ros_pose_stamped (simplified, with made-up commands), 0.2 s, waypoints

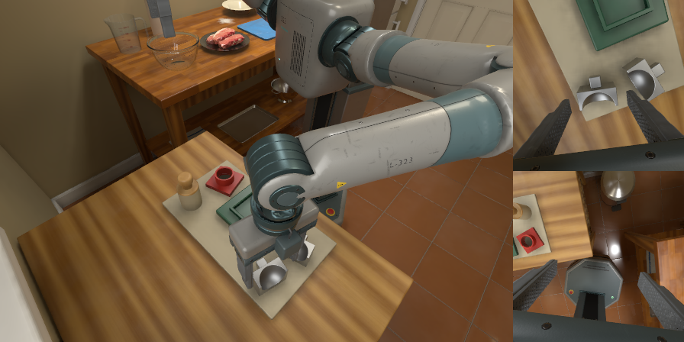R 521 27 1219, 0 0 -100, 0 -100 0, 128. L 510 571 959, 0 0 -100, -100 -9 0, 88. Camera 630 748 1447, -31 -61 -73, -90 44 1
right_pose: {position: {x: 0.5215, y: 0.0274, z: 1.2192}, orientation: {x: 1.000, y: 0.000, z: -0.001, w: 0.001}}
right_gripper: {position: 0.1280}
left_pose: {position: {x: 0.5096, y: 0.5710, z: 0.9588}, orientation: {x: 0.738, y: -0.675, z: -0.001, w: 0.002}}
left_gripper: {position: 0.0880}

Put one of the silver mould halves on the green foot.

right_pose: {position: {x: 0.5216, y: 0.0275, z: 1.2191}, orientation: {x: 1.000, y: 0.000, z: -0.001, w: 0.000}}
left_pose: {position: {x: 0.5109, y: 0.5719, z: 0.9343}, orientation: {x: 0.738, y: -0.675, z: -0.001, w: 0.002}}
